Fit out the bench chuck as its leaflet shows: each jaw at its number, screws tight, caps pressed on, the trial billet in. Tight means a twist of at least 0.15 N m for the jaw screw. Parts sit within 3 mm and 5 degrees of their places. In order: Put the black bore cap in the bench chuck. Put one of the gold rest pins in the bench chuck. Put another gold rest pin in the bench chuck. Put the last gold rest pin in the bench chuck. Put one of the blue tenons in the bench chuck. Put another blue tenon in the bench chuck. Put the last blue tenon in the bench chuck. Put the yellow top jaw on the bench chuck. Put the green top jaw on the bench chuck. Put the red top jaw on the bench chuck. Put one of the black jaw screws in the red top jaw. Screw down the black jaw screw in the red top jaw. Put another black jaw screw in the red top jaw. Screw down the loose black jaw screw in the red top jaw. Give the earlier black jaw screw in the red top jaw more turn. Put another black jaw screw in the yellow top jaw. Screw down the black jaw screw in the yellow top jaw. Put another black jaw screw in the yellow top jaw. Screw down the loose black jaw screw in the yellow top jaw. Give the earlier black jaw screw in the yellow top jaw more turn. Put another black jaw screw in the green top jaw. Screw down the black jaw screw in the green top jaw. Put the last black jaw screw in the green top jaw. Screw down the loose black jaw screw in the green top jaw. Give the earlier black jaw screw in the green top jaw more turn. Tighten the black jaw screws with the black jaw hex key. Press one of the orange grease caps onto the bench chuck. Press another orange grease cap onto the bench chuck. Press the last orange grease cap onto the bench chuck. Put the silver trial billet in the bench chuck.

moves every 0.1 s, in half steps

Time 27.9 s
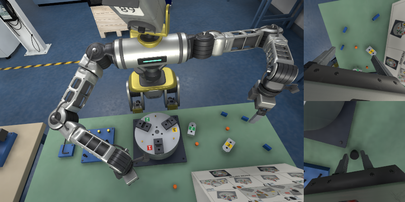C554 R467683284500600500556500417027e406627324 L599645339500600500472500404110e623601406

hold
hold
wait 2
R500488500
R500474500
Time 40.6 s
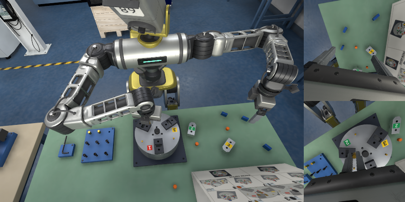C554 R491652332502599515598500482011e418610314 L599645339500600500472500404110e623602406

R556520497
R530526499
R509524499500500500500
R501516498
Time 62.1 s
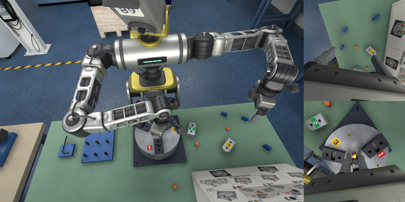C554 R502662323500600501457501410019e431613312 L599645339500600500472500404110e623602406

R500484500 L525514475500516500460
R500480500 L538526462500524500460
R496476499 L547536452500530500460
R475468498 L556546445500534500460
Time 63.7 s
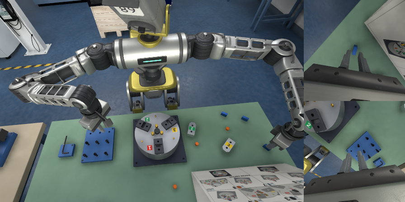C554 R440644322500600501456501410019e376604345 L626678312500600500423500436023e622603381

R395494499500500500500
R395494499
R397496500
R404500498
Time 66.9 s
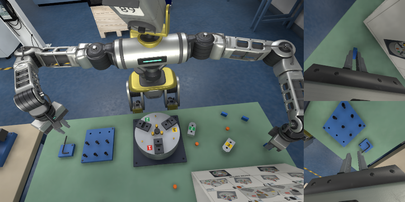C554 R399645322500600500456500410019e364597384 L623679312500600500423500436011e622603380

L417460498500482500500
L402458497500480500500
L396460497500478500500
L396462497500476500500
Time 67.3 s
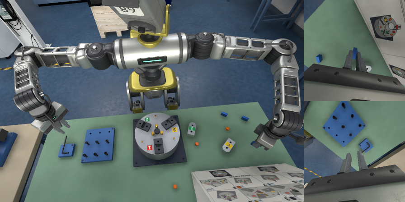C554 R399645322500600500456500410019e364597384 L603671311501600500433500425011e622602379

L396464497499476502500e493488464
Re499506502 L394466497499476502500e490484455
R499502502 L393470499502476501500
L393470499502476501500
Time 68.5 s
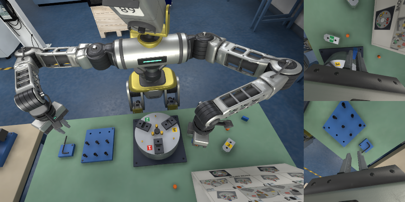C554 R399645322500600500456500410019e364598384 L534653309500600500481500402011e599593340

L389484497500476500500
L391486498500476500500
L398492498499478502500
L408498497499480502500
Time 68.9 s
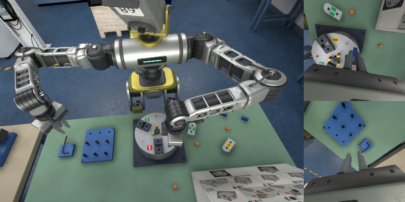C554 R399645322500600500456500410019e364598384 L511650309501600500498500400011e580591328

L425508498499484502500
L446518499500488500500e447500483
L471524499500492500500
L490524499
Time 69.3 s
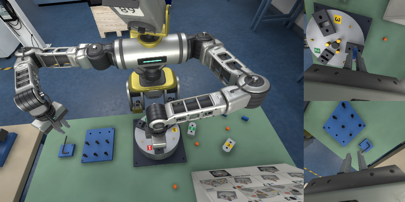C554 R399645322500600500456500410019e364598384 L498653308501600500508500400011e568592324

L500516500
L502506501
hold
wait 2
L500502500
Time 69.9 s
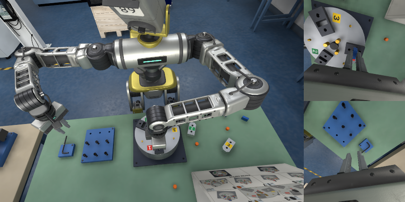C554 R399645322500600500456500410019e364598384 L498655308500600500508500400011e568593323

L500506500499502502500
L500508500
L500508500
L500510500
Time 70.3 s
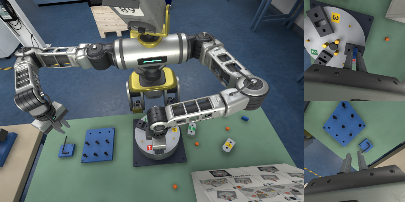C554 R399645322500600500456500410019e364598384 L498657308499600500507500400011e569594323

L500512500
L500508500
hold
L500500500
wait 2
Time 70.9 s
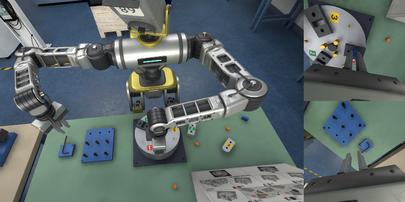C554 R399645322500600500456500410019e364598384 L498659308499600500507500400011e569595323

L500508500
L500516500
L500512500
L500504500
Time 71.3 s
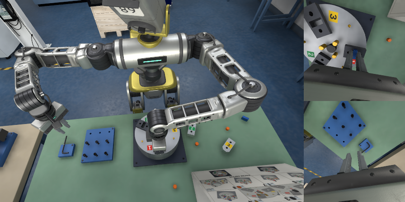C554 R399645322500600500456500410019e364598384 L498661308499600500507500400011e569596323

hold
hold
L500502500500500500510
L500502500500500500508
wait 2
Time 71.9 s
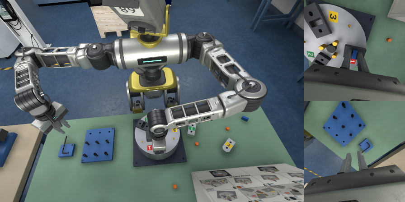C554 R399645322500600500456500410019e364598384 L498661308499600500507500400019e569596323

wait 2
L500488500
L506474502
L527468509500504500500
L554474520500510500505
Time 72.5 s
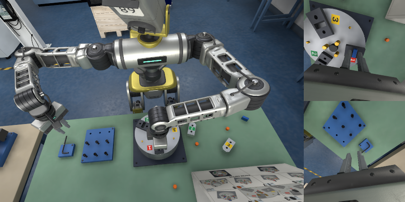C554 R399645322500600500456500410019e364598384 L501656309499600500506500400019e571594324

L579484528500514500500
L594494533500516500500
L599502537500516500500
L599506537503518499500
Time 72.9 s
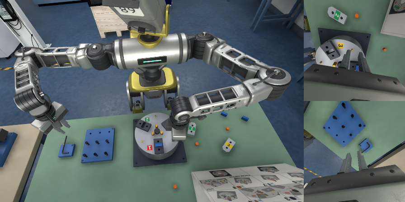C554 R399645322500600500456500410019e364598384 L520655316499600499495499400024e590593333

L599508537503518499500
L599510537501518498500e584504578
L601512538501518498500e577506586
L599512537500516500500e571512597
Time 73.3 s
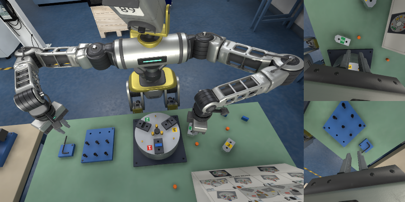C554 R399645322500600500456500410019e364598384 L541656324499600500481500402024e608595350

L599514537500516500500e562514605
L600514535501518498500
L598516536501518498500
L598518536501518498500
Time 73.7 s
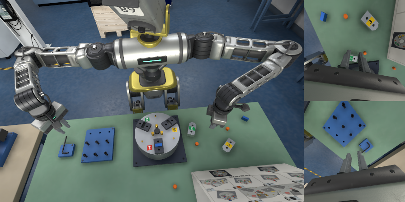C554 R399645322500600500456500410019e364598384 L562660332499600500469499405024e621598374

L599518537501518498500
L600518535501516498500
L598520536500516500500
L598522536500518500500
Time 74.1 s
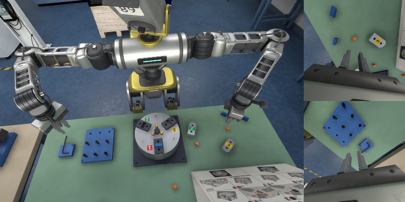C554 R399645322500600500456500410019e364598384 L584664340499600500457499410024e623601400

L598524534501518498500
L596526534501518498500e483510577
L588526533501516498500e484510562
L577528527500514500500e486506542
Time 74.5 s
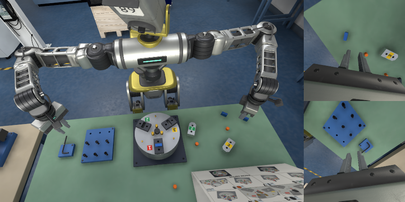C554 R399645322500600500456500410019e364598384 L604669347500600500446500416024e620603417

L560530522500510500500
L543532516501508498500
L522530509
L508526502
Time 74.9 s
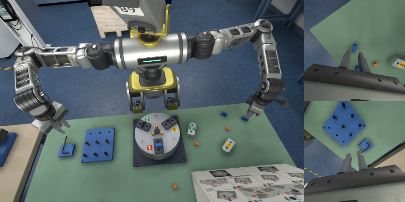C554 R399645322500600500456500410019e364598384 L614676351500600500441500419024e619603421

L501516498
L500506500500500500500
hold
L500500500
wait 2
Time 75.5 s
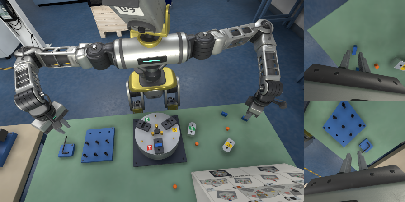C554 R399645322500600500456500410019e364598384 L614678351500600500441500419024e619603420

L501510498500498500500
L501520498
L502522501500498500500
L500520500
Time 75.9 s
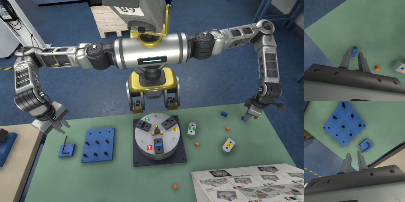C554 R399645322500600500456500410019e364598384 L614681351500600500442500419024e620602419

L500514500
L500510500
hold
hold
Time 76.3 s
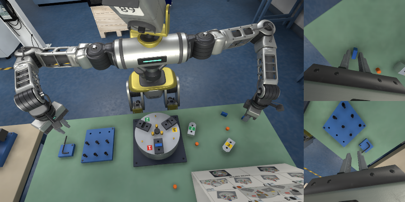C554 R399645322500600500456500410019e364598384 L614684351500600500442500418024e620602418

hold
L501500498500500500476
hold
L500500500
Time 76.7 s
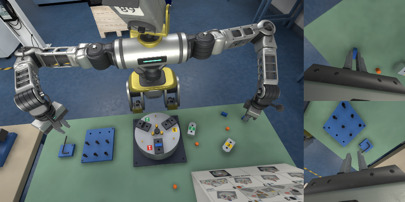C554 R399645322500600500456500410019e364598384 L614684351500600500442500418011e620602417

hold
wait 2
L500488500
L495476496
L474466483500502500500
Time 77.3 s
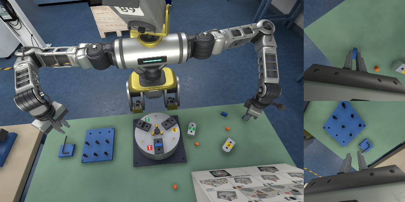C554 R399645322500600500456500410019e364598384 L613680350500600500442500418011e620602418

L448460466500506500500
L426456455500508500500
L413456450500510500500
L406458452500510500500
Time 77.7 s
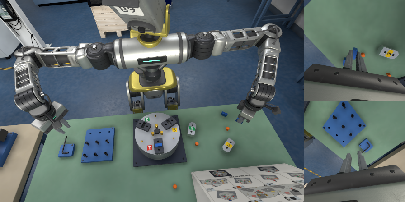C554 R399645322500600500456500410019e364598384 L597671340501600500437500422011e622602408

L401460455500510500500
L397464460499510502500
L398466464499510502500
Re502500501 L396468472500510500500e488480395
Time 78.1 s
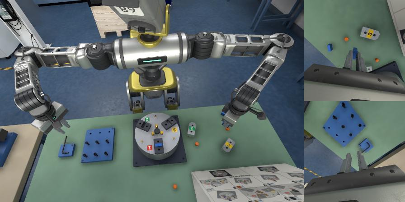C554 R399645322500600500456500410019e364598384 L575663332500600500431500427011e623601388

L392470477500512500500
L390470483500512500500
L389474491501512503500
L389476497499510502500e446478394
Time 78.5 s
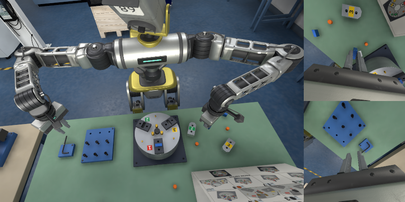C554 R399645322500600500456500410019e364598384 L551657329501600500425500433011e617596364

L387478503499510502500e435472397
L387478509499512502500
L390480514501510503500
L398484517500510500500
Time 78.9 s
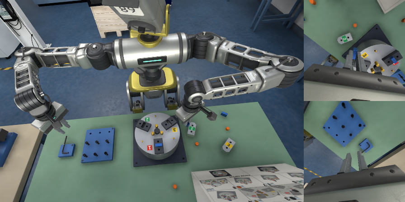C554 R399645322500600500456500410019e364598384 L527653331500600500421500439011e601591342

L405490519500510500500
L422496521499508502500
L439504518e440494465
L467514510499502502500
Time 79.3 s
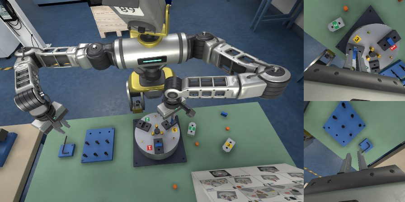C554 R399645322500600500456500410019e364598384 L512653335500600500418500443011e584589330

L489520503
L500514500
L502506501
hold
hold
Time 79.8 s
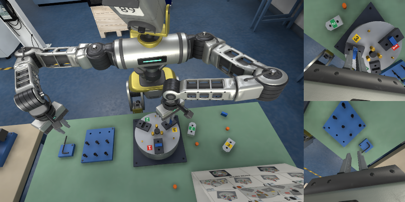C554 R399645322500600500456500410019e364598384 L512655335500600500418500443011e583591329

hold
L500502500502502501500
L499506502502504501500
L499508502
L500508500
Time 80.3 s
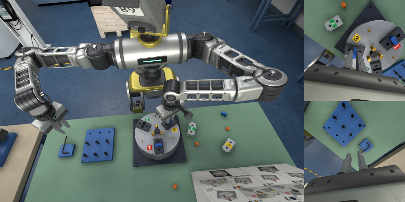C554 R399645322500600500456500410019e364598384 L512657336500600500417500445011e583591329

L500510500
L500512500
hold
hold
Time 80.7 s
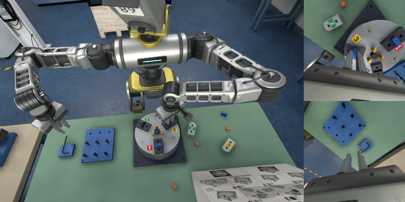C554 R399645322500600500456500410019e364598384 L512659336500600500417500445011e583593329

hold
L500510500
L500516500
L500512500
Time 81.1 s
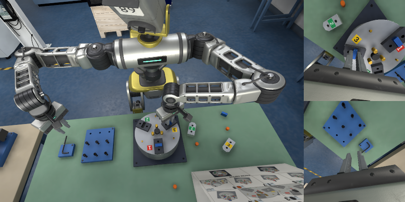C554 R399645322500600500456500410019e364598384 L512660336500600500417500445011e583594329

hold
hold
L500502500500500500510
L500502500500500500508
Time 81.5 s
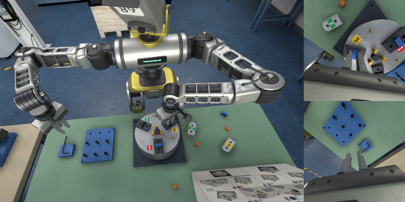C554 R399645322500600500456500410019e364598384 L512661335500600500417500445021e583594329

hold
hold
hold
hold
L500488500
